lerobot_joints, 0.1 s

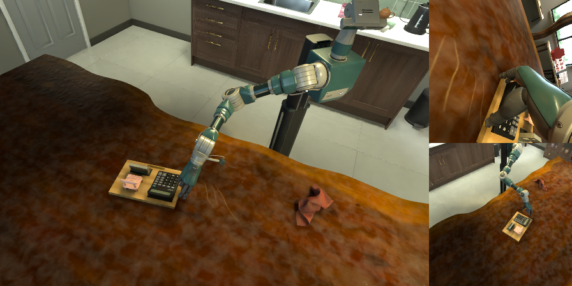R joints -45 44 55 80 45 -48 -9, 165 -750 806, -24 -25 -94, 81 -59 -5, 96, tips 15 -12 123, 24 102 126, 0 100 126, -10 40 66, -21 40 59. Torso joints 713. Base. Camera 859 -970 1840, -63 31 -71, 38 92 7
{"j1.pos": -45.1, "j2.pos": 44.1, "j3.pos": 54.8, "j4.pos": 80.4, "j5.pos": 44.7, "j6.pos": -48.2, "j7.pos": -8.9, "grip.pos": 100, "thumb_x.pos": 14.9, "thumb_y.pos": -11.9, "thumb_z.pos": 123.0, "index_x.pos": 24.0, "index_y.pos": 102.1, "index_z.pos": 125.5, "middle_x.pos": 0.2, "middle_y.pos": 100.4, "middle_z.pos": 126.0, "ring_x.pos": -9.9, "ring_y.pos": 40.0, "ring_z.pos": 66.3, "little_x.pos": -21.0, "little_y.pos": 39.6, "little_z.pos": 59.0, "t1.pos": 712.7, "forward.pos": 0.0, "left.pos": 0.0, "turn_left.pos": 0.0}

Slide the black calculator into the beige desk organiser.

{"j1.pos": -44.8, "j2.pos": 44.6, "j3.pos": 54.6, "j4.pos": 80.4, "j5.pos": 44.2, "j6.pos": -49.2, "j7.pos": -8.0, "grip.pos": 100, "thumb_x.pos": 15.0, "thumb_y.pos": -13.4, "thumb_z.pos": 122.9, "index_x.pos": 23.6, "index_y.pos": 105.8, "index_z.pos": 124.5, "middle_x.pos": 6.2, "middle_y.pos": 106.4, "middle_z.pos": 125.0, "ring_x.pos": -10.0, "ring_y.pos": 40.0, "ring_z.pos": 65.8, "little_x.pos": -21.5, "little_y.pos": 39.6, "little_z.pos": 58.5, "t1.pos": 712.8, "forward.pos": 0.1, "left.pos": 0.1, "turn_left.pos": 0.1}
